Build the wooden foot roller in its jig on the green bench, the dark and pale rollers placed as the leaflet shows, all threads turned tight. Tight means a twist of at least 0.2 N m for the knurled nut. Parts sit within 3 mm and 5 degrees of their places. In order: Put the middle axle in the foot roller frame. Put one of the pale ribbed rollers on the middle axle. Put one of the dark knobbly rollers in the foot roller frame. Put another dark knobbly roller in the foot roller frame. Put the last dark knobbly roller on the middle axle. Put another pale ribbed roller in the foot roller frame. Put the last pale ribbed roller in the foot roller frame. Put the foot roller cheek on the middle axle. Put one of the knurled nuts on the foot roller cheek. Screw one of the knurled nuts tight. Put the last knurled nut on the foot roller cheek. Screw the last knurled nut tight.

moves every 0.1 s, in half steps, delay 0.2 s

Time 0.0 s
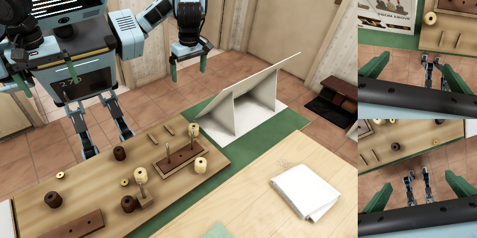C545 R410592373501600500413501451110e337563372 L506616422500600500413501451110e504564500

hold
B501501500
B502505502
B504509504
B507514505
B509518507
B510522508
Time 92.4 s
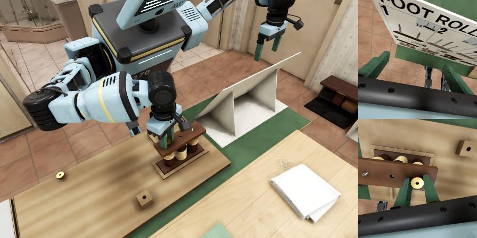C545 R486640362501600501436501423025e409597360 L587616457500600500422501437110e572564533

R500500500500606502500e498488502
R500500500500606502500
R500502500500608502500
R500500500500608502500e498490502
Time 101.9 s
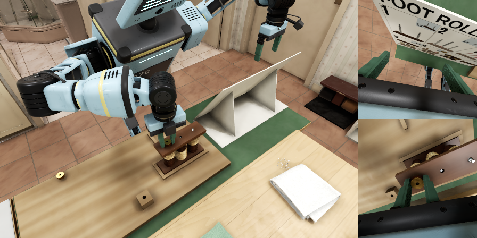C545 R486641362500600501595500532025e409587362 L587616457500600500422501437110e572564533

R500500500500608500500
R500500500500608500500
R500500500500608502500e505480508
R500500500500608502500
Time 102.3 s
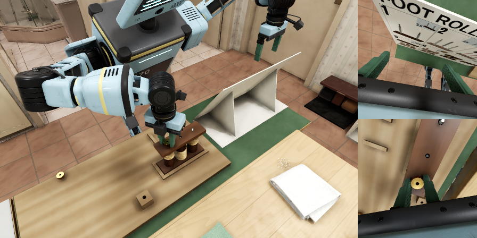C545 R486641362501600501588500453025e408584363 L587616457500600501422501437110e572564533

R500500500500584500500
R500500500502540500500
hold
hold
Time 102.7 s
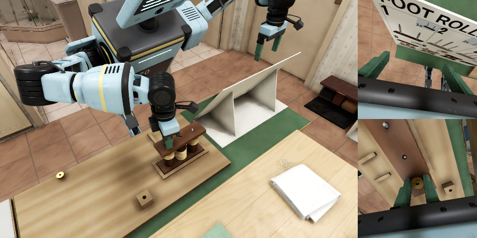C545 R486641362501600500533500405025e408580365 L587616457500600501422501437110e572564533

R500500500500500500511
hold
hold
hold
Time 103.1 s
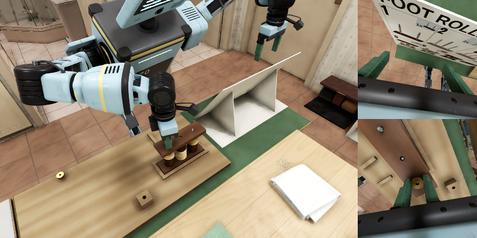C545 R486641362501600500528500404026e408580365 L587616457500600501422501437110e572564533

R500500500500492500500
R500500500500454500500
R500500500500412500500
R500500500500394500500e500510496
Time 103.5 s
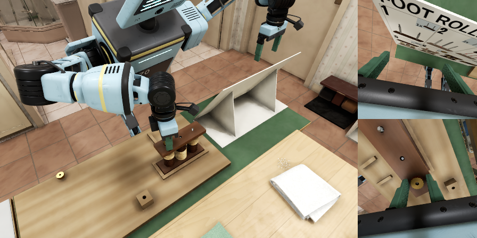C545 R486641362501600500531500405036e408580365 L587616457500600501422501437110e572564533

R500500500500392500500
R500500500500392500500
R498500500500390500500
R500500500500390498500e498512496
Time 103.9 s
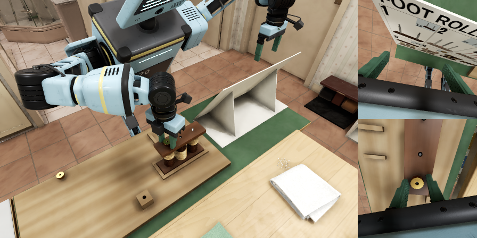C545 R486641362501600501587500450036e409583364 L587616457500600501422501437110e572564533

R500500500500392498500
R500500500500392500500
R500500500500390500500
R500502500500390500500e504508498
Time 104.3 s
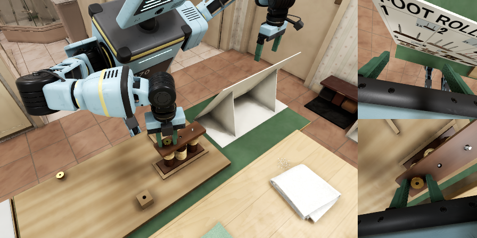C545 R486641362501600501595499530036e408587362 L587616457500600501422501437110e572564533

R500500500500392500500
R500500500500392498500
R500500500500390498500
R500500500500390500500e502508498
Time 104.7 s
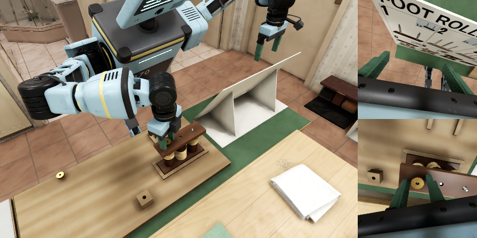C545 R486641362500600501542499591036e409589362 L587616457500600501422501437110e572564533

R500500500500392500500
R500500500500392500500
R500500500500390500500e500508498
R500500500500390500500
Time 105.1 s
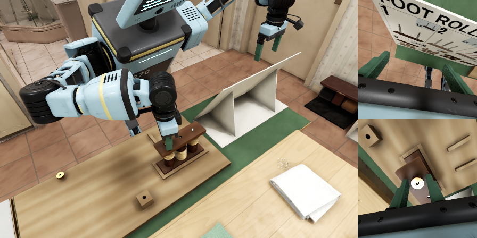C545 R486641362500600500461500592036e409592361 L587616457500600500422501437110e572564533

R500500500500392500500
R500502500502392500500e500510498
R500500500502392500500
R500498500500392498500
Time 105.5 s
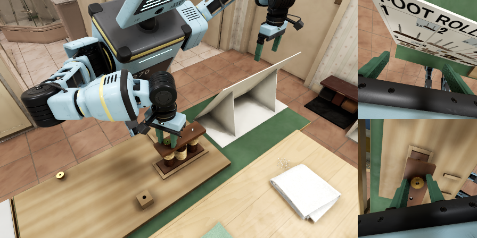C545 R486641362500600500406500534036e409594360 L587616457500600501422501437110e572564533

R500500500500390498500e498508498
R500502500500390500500
R500500500500392500500
R500500500500392500500e504504500
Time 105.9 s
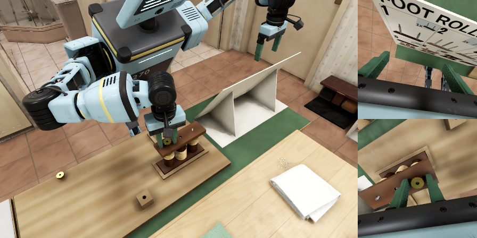C545 R486641362501600501412501453036e409596360 L587616457500600500422501437110e572564533

R500500500500398500500
R500498500500436500500
hold
hold
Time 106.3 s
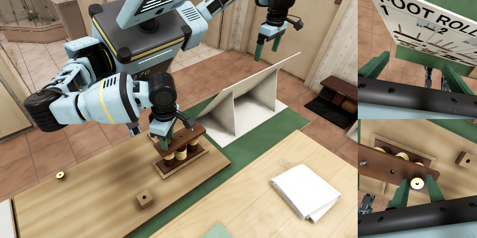C545 R486641362500600501473501404036e410598360 L587616457500600501422501437110e572564533

R500502500500500500464
hold
R500500500
hold
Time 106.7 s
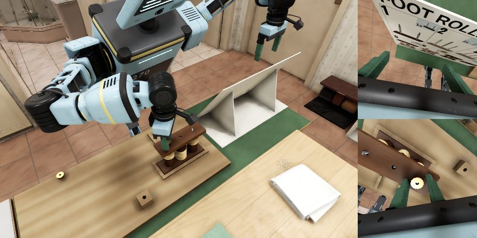C545 R486641362500600501482501402030e410598360 L587616457500600500422501437110e572564533

R500500500500508500500
R500500500500542500500
R500500500500578500500
R500500500500594500500e496486502
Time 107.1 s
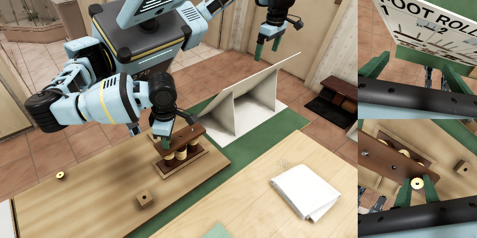C545 R486641362500600501480501402025e410598360 L587616457500600501422501437110e572564533

R500500500500596500500
R500500500500598500500
R500500500500598502500
R500500500500598502500
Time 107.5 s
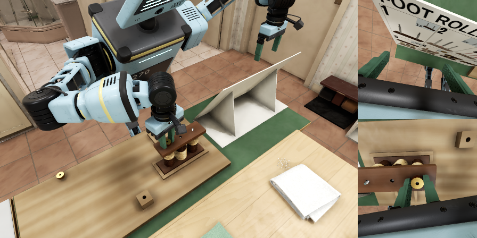C545 R486641362501600501425501434025e409596360 L587616457500600501422501437110e572564533

R500500500500598502500e500490502
R500500500500596502500
R500500500500596502500
R500500500500598502500e498490502
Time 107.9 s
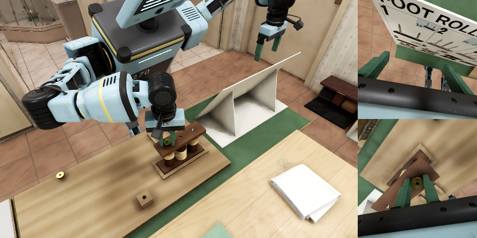C545 R486641362501600501400501503025e409595360 L587616457500600501422501437110e572564533

R500500500500600502500
R500500500498600500500
R500500498498592500500e496490502
R502500498500560500500
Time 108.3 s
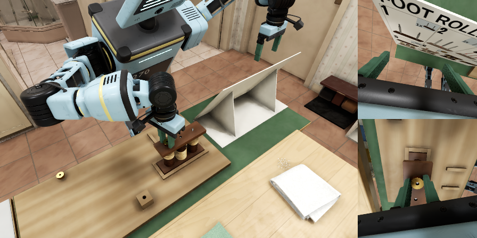C545 R486641362500600501428499569025e409593361 L587616457500600501422501437110e572564533

hold
hold
hold
R500500500500532500500
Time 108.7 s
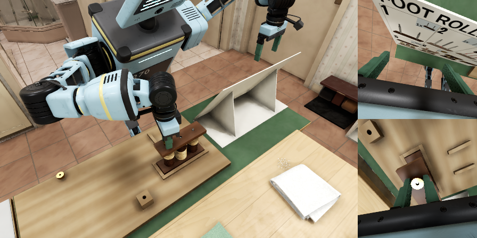C545 R486641362500600501463499593025e409592361 L587616457500600501422501437110e572564533

R500500500500560500500
R500500500500568500500
R500500498500564500500e500486504
R500500498500544500500
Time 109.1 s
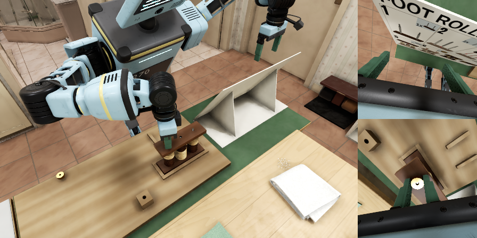C545 R486641362500600501485499599025e409592361 L587616457500600501422501437110e572564533

hold
hold
hold
R500500500498502500519
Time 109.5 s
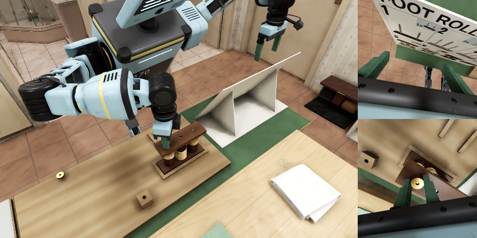C545 R486641362500600501515499599025e409590361 L587616457500600500422501437110e572564533

hold
hold
hold
R496488500500498500500
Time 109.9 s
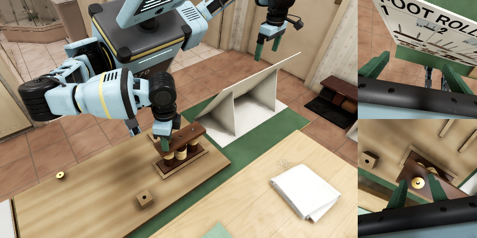C545 R486641362500600500516500599044e409590361 L587616457500600501422501437110e572564533

R490466499500494500500
R472460496500486500500
R441472493500474500500
R421494491500466500500
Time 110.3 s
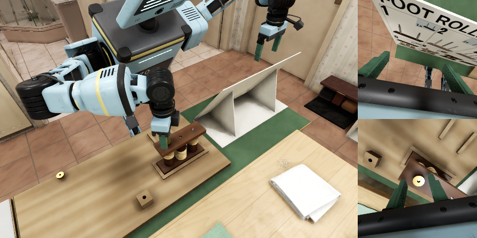C545 R484636362500600500513500599044e408589362 L587616457500600501422501437110e572564533

R415512489502464500500
R417524491502462500500
R417528491500462500500
R417530491500464502500
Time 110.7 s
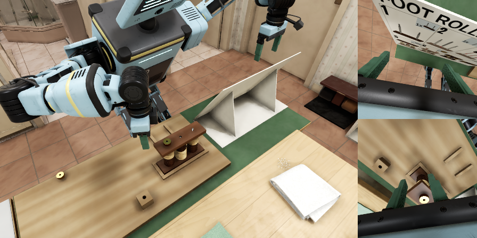C545 R467636360501600501487499599044e393591362 L587616457500600500422501437110e572564533

R417530491500464502500e422524523
R417528491500462500500
R419528491500464500500
R417530491500464500500
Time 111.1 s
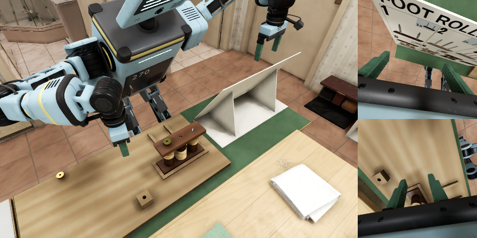C545 R449642358500600500460500591044e375598366 L587616457500600500422501437110e572564533

R417528491500464500500
R417528493500464502500
R419528491500462502500
R419528491500462500500
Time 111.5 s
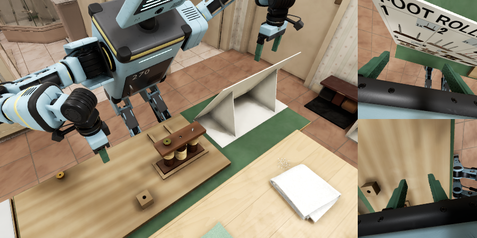C545 R431648356501600500436500577044e358605374 L587616457500600501422501437110e572564533

R417528491500464500500
R417528491500464500500
R417528491500462500500e457530560
R421528491500464500500
